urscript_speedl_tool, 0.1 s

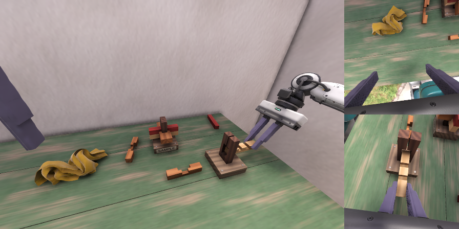R 314 324 339, -48 87 -14, -27 1 96, 23. L -280 119 116, 0 100 0, 97 0 25, 128. Base. Camera 402, 0 49 87, 100 0 0

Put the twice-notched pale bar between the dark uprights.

speedl(in_tool([0.018, -0.012, 0.010, -0.04, -0.01, 0.06]), a=5) # right
rq_move(255) # right
speedl(in_tool([0.000, 0.000, 0.000, 0.00, 0.00, 0.00]), a=5) # left
rq_move(0) # left
set_base([0.000, 0.000, 0.00])
